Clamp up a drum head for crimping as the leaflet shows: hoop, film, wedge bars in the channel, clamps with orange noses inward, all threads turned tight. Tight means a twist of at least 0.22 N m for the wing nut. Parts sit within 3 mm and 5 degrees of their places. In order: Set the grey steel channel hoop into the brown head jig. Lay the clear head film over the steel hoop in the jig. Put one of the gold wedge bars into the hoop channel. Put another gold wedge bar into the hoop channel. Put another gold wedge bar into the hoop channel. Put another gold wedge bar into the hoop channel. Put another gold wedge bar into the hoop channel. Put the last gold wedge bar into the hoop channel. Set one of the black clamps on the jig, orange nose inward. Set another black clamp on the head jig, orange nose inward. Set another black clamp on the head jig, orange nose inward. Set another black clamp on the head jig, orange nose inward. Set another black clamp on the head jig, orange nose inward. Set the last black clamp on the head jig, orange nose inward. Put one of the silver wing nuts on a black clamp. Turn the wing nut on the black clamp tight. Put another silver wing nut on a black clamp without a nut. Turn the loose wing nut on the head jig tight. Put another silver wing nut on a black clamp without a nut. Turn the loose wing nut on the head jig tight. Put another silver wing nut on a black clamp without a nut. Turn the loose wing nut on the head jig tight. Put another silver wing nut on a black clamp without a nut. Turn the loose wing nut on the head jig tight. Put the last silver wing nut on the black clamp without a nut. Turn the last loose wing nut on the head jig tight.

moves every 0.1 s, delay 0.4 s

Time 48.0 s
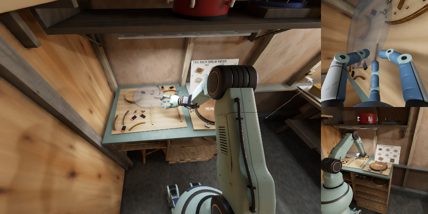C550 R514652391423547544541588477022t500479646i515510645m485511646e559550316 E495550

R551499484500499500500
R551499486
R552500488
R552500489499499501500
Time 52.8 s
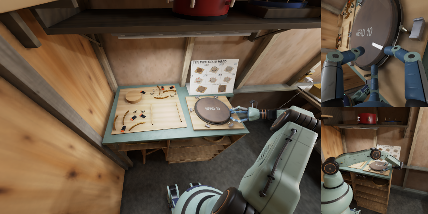C550 R638661370424551540545586475048t500468646i528516646m472516646e626586299 E495550

R505490497
R510488495
R511488494
R498492495
R482496497
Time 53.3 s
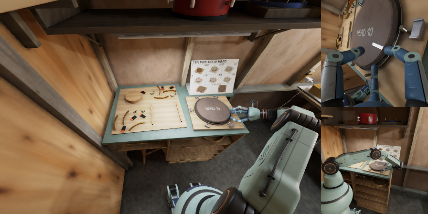C550 R639659370424551540545586475048t500468646i528516646m472516646e626584298 E495550

R471498498499500499500
R467499498
R466499498
R467500498500499499500
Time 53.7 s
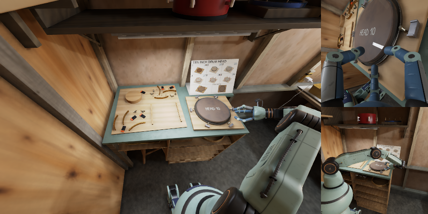C550 R641655368424551540545586475048t500468646i528516646m472516646e627582297 E495550

R474504501
R482508504
R492509503
R497507501
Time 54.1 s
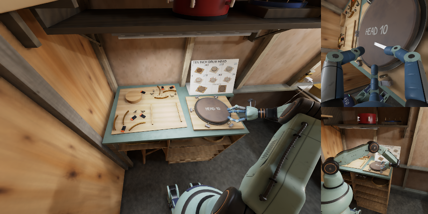C550 R626654367425552540546585475048t500468646i528516646m472516646e618567299 E495550

hold
R500501500
R500501499
R500501498
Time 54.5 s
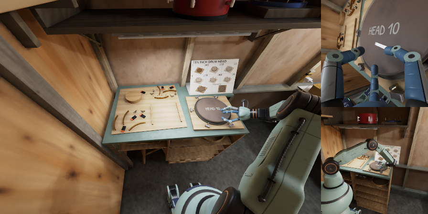C550 R619657368425553540547585475048t500468646i528516646m472516646e617566301 E495550

Rm499502501
R500500499
R500500499
R501499499
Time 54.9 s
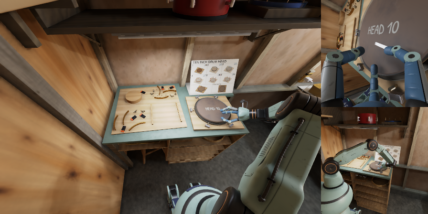C550 R619658368425553540547585475047t500468646i528516646m473515646e617567301 E495550

R504494500
R509489500
R521491500
R534495501
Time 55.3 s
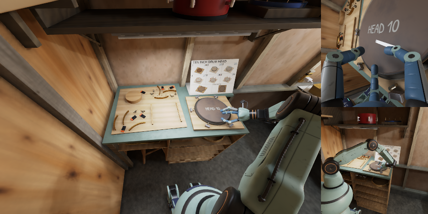C550 R619658367425553540547585475048t500468646i528516646m472516647e617567301 E495550

R542498502
R542498502
R533498501
R523499500
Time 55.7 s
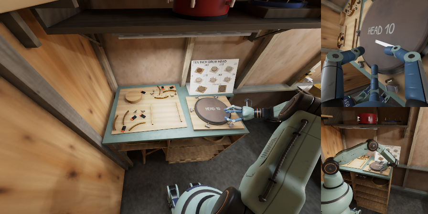C550 R626654367425553539547585475048t500468646i528516646m472516647e619567300 E495550

R512500500
R504500501
hold
hold
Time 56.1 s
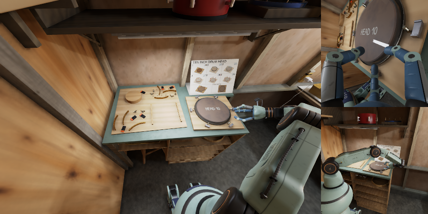C550 R642653368425553539547585475048t500468646i528516646m472516647e626580297 E495550

R488500502496502498500t500505500i495498500m505497499
R474500504492504496500t500511500i491495500
R458498507489505494500
R447498508486506492500t500504500i496498500m504497500
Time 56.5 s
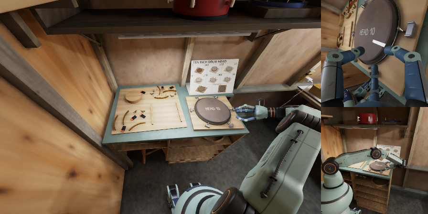C550 R644653368425553539547585475048t500468646i528516646m472516647e628584296 E495550

R440498509487505489500t500502500i497498500m503498500
R438498509489504488500m503498500
R438499509490502488500i498499499
R438499509492499487500t500509497i489494495m510494496
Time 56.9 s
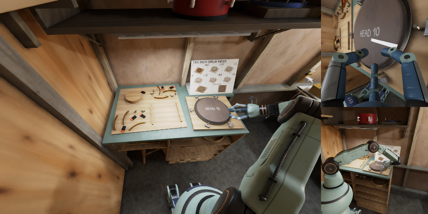C550 R630654370431563537550578461033t500478646i520512646m477514646e620570299 E495550

R438499510495496486500t500503499i496498499m503498499
R437499510496494486500t500507497i491494496m509495496
R438499510498491486500t500495502i506503503m497502502
R439499510499487486500
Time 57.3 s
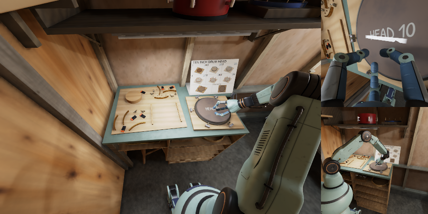C550 R604654374446579529560560447028t500479646i518510646m480512646e600550303 E495550

R439499510500484486500m495503503
R438500510500483486500
R438500510500482488500
R438500511499482489500
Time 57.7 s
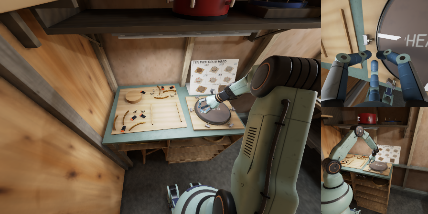C550 R576654378462590520577543453017t500482645i513507645m485509644e579540305 E495550

R438500511499483489500
R438500510499484490500
R438501510498485491500
R438503510498486492500
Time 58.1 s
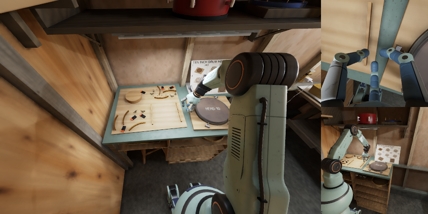C550 R546654383478597511595524479026t500479647i519510647m482511646e558539308 E495550

R438506510498488494500
R439508510497491495500
R441511510498494495500
R446512509498496496500
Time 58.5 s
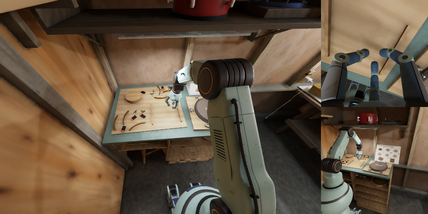C550 R522654387490599505599510498026t500479647i519510647m482511646e545544311 E495550

R458510507499498498500
R472507505500499499500
R486504502
R496502501500500500500
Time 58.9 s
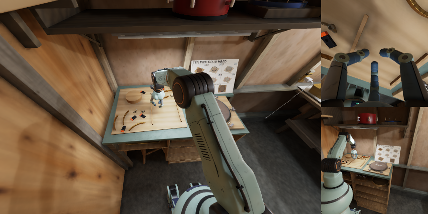C550 R493658391499600500599501511026t500479647i519510647m482511646e526562317 E495550

hold
hold
R500511500
R500522500
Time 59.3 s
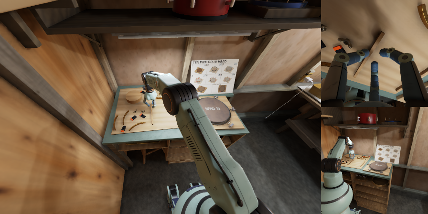C550 R485660392500600500599500512026t500479647i519510647m482511646e521569318 E495550

R500525500500501500500
R500520500
R500511499
hold
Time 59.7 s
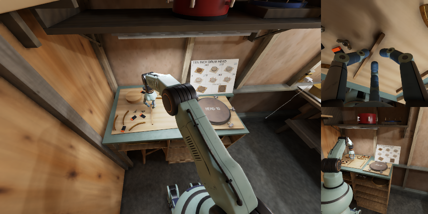C550 R485665392500600499599500512026t500479647i519510647m482511646e521572319 E495550

hold
hold
Rt500505500i496498500m504498500
R500501500
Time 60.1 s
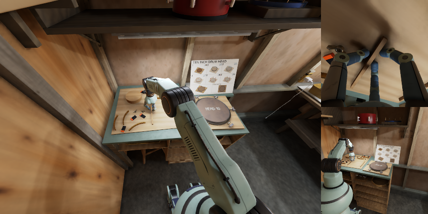C550 R485671392500600500599500511026t500479647i519510647m482511646e520575320 E495550

Rt500505500i495497500m504497500
Rt500505500i495497500m504497500
Rt500505500m504497500
Rt500501500i500500499m505497500
Ri501500499m505497499
Rm506496499
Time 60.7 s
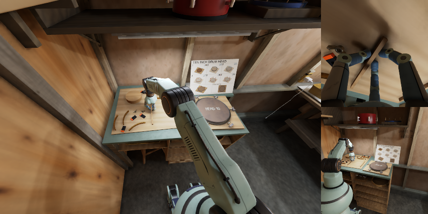C550 R485671392500600500599500511018t500484647i515509647m485509647e520575320 E495550

Rm506496499
hold
Rm506495499
hold
Rt500508496i493496496m510493494
Rt500520489i478487486m524484481
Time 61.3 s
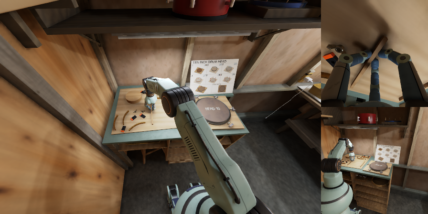C550 R485670392500600500599500511014t500484647i515509646m491507648e520575320 E495550

Rt500530480i467481472m534478465
Rt500532478i470480472m531476465
Ri471481472m530476466
Rm530476467
Rm529476467
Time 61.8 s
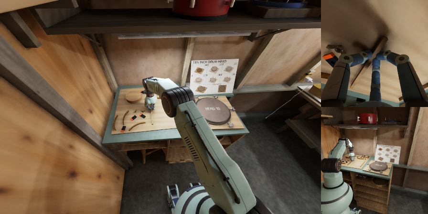C550 R485671392500600499599500511005t500486646i508507643m497507645e520575320 E495550

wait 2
R500499497
R501499492
R503499484
R505499475m528475468
R507499468
R508499465
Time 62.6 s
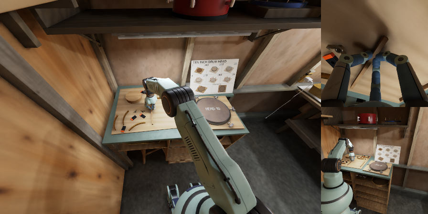C550 R485671391500600500599500511004t500487646i507507643m498506645e521573319 E495550

R508499464
R508498464
R508498467
R507498471
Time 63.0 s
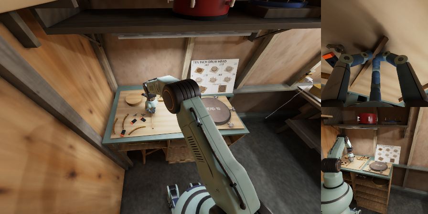C550 R487671381500600500599500511003t500487646i507507643m497506645e522564316 E495550

R505498479t501531478i472481473m527474468
R503498487
R501498493
hold
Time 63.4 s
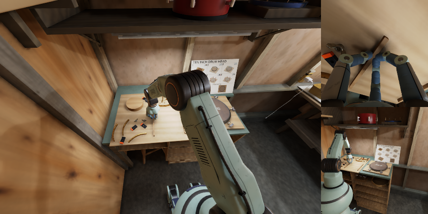C550 R491671366500600500599500511003t500487646i507507643m497506645e523551309 E495550

hold
hold
Rt501525484i478485481m524481477
Rt500509496i492494495m508492494
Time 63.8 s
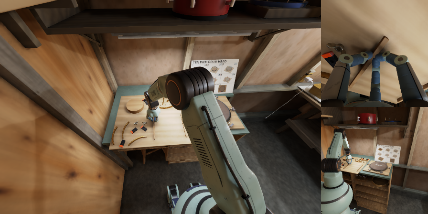C550 R491671363500600500599500511003t500487646i506507642m497506645e524549308 E495550

Rt500499500i501500500m499500500
Rt500497500i503501500m498501500
Rt500496500i504502500m496502500
Rt500493500i506502502m489504500
Rt500493500i508502503m486504500
Rt500497500m489503501
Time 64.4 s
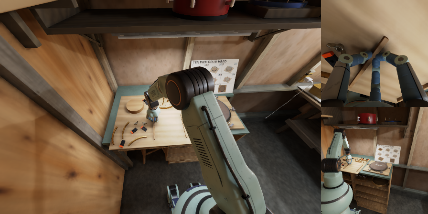C550 R491671363500600500599500511007t500485646i508508643m495507646e524549308 E495550

Ri505501502m494501501
R500498500
R500494500
R498485500
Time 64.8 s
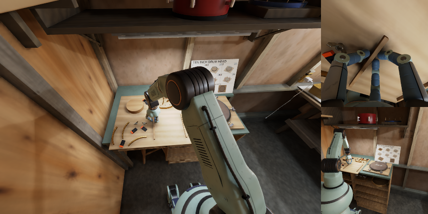C550 R491670363500600500599500511020t500478646i513510645m487510646e524549308 E495550

R493477498
R477474490500501500500
R459476483500502500500i499499500m501499500
R448482478500502500500t500504499i495497498m505497498
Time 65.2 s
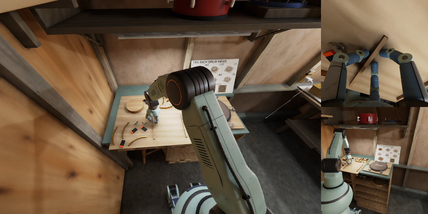C550 R491669363500600500599500511027t500478646i518510647m481511647e524547307 E495550

R444488477500502500500t500499500i499500500m501500500
R443496476500503500500t500504498i494497497m506497497
R443503476499504500500t500500501i502501501m498501501
R445509477499504500500t500500501
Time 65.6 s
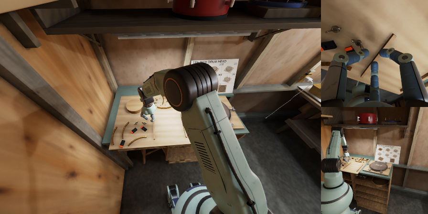C550 R481659359500600500600500509027t500478646i518510647m481511647e521543302 E495550

R449513478500503500500
R461511483500502501500i502501501
R474507489500502501500
R487503495
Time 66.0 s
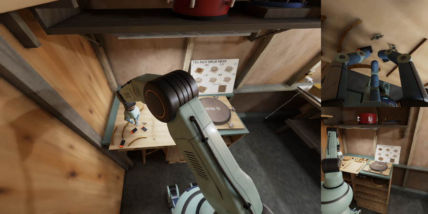C550 R457656348501600500600499505019t500481645i514508645m485509645e508547297 E495550

hold
R500500500
hold
R500502500
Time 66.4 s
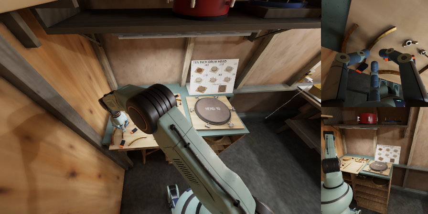C550 R438661340501600499600499501024t500480647i517510647m482510647e498555294 E495550

R500512499
R500522498500501500500
R500523498
R501518499
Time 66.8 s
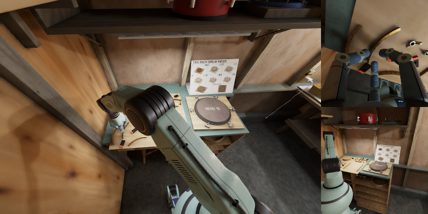C550 R438661340500600499600500501024t500480647i517510647m482510647e498555294 E495550

R501510499
hold
hold
Rt500505500i496498500m504498500
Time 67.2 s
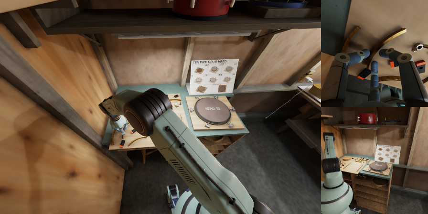C550 R438669339500600499600500500024t500480647i517510647m482510647e496560296 E495550

R500501500
Rt500505500i495497500m504497500
Rt500505500i495497500m504497500
Rt500505500i495497500m504497500
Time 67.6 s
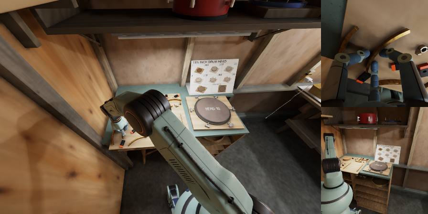C550 R438671339500600500600500500024t500480647i517510647m482510647e496560296 E495550

Rt500505500m505498500
Rt500502498i497498498m503499498
Rt500505497i494496496m506496496
Rt500508495i490493493m509494493
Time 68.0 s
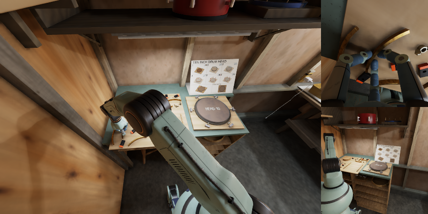C550 R438671339500600500600500500013t500486647i513507647m487507647e496560296 E495550

R500501500m508494495
Rt500509496
hold
hold
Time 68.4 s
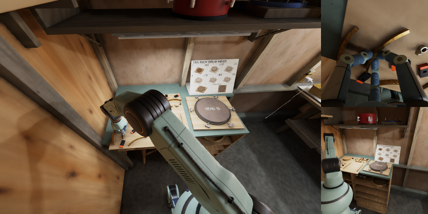C550 R438671339500600500600500500005t500487646i508506645m492506644e496560296 E495550

hold
R500490500
R503477501
R513464504500499500500
R527459508500498500500
R540462512500497500500
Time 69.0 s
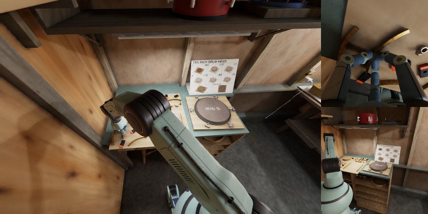C550 R438671339500600500600500500004t500488646i507506644m494505644e496560296 E495550

R549471515500496500500
R555481517500496500500
R557489517499496499500
R558495517499497499500
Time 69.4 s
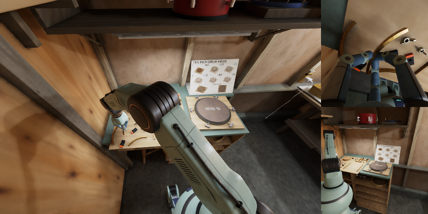C550 R446655342500600500600500502003t500488646i507506644m494505644e505546294 E495550

R559498517500497500500
R558499517500497500500
R559499517500498499500
R559500517500499499500
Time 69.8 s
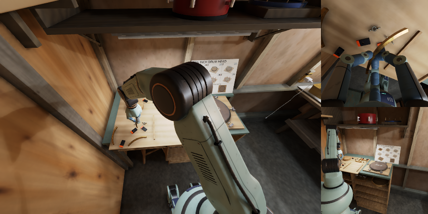C550 R467648348500600499600500507003t500488646i507506644m494505644e516538295 E495550

R557500517500499499500
R557500517
R558500517500499500500
R559500518
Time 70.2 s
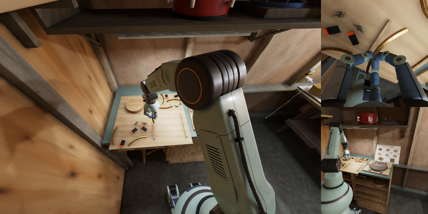C550 R493648356500600499599501511003t500488646i507506644m494505644e529533296 E495550

R559500518500499499500
R558501517
R559502517501499499500
R558504518501499500500
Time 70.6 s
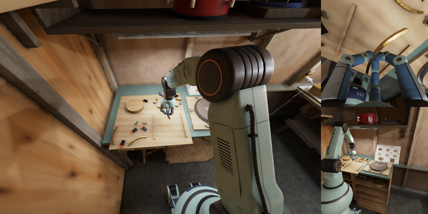C550 R519648364499600499599501513003t500488646i507506644m494506644e541532299 E495550

R558508518500498500500
R555512516
R551513515500498499500
R539511512
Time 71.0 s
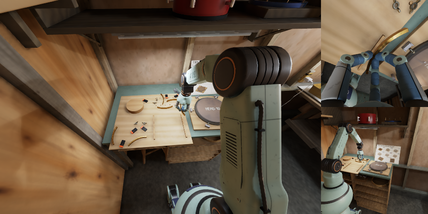C550 R545648371500600499599500514003t500488646i507506644m494505644e551534303 E495550

R525508507
R512504503
R503501501501499500500
hold
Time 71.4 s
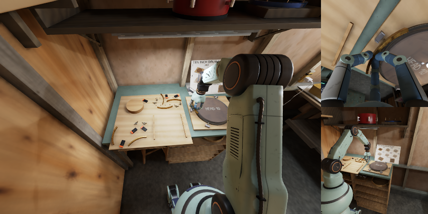C550 R570653379500600498599501517003t500488646i507506644m494505644e562540309 E495550

hold
R499503503493502502500
R499506506487503504500
R500509507488502504500
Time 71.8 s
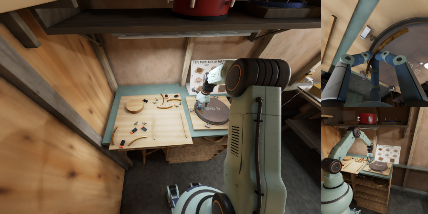C550 R577655381500600499598500518003t500488646i507506644m494506644e566543311 E495550

R500510504492501503500
R500510501
R500509500
R500506500
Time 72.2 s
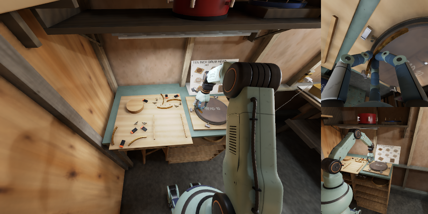C550 R576656382497599490599505515003t500488646i507506644m494506644e567549315 E495550

Ri495495497
hold
hold
Rt500504498i497497499m503498499
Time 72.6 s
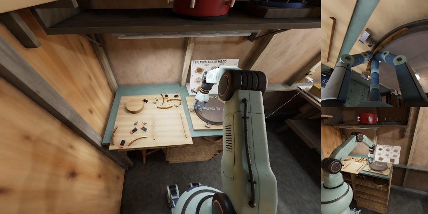C550 R576661383494598482599508514003t500488646i507506644m494506644e568557319 E495550

Rt500500499i500500499m501500500
Rt500498500i502501500m498501500
Rt500496500i504502500m496502500
Rt500496500i504502500
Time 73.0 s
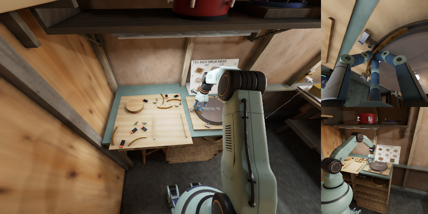C550 R576661383494598483599508514003t500488646i507506645m494506644e568557319 E495550

Ri504502500m496502500
Rt500498500i504501501m495501501
Ri504501501m495501502
Rt500499500i504501501m495501502
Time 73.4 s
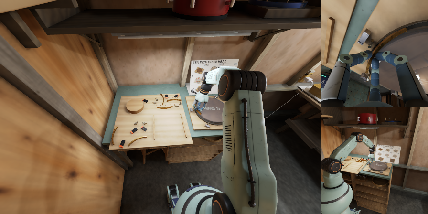C550 R576661383494598483599508514009t500484646i509507645m492507644e568557319 E495550

Ri503501501
R500498500
R500495500
R500489500
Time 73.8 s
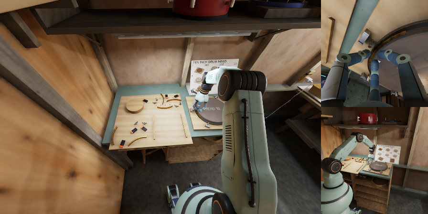C550 R576661383494598483599508514017t500482646i513509645m487508645e568556319 E495550

R500484500
R500485500
R500493500
hold
